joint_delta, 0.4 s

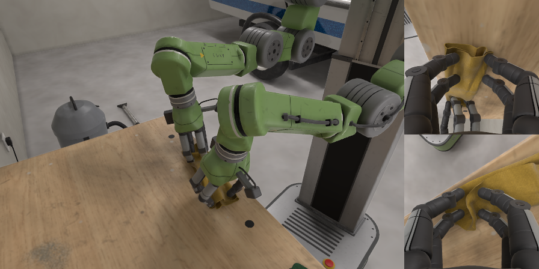R joints 2 10 78 18 127 149 74, 554 -178 901, -13 13 -98, 69 72 1, 18, tips 18 -17 147, 18 17 147, -18 17 147, -18 -20 147. L joints -18 47 12 53 144 141 -44, 619 -54 902, -7 -30 -95, 97 -23 0, 34, tips 18 25 146, 18 -25 147, -18 -25 147, -18 25 147. Torso joints 649. Camera 943 247 1364, -56 -59 -58, -71 70 -3

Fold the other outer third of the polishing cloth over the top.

R508470511526505505525524t500488500i500512500m500524500r500485499 L500500500500500500500499i500500500m500500500r500500500
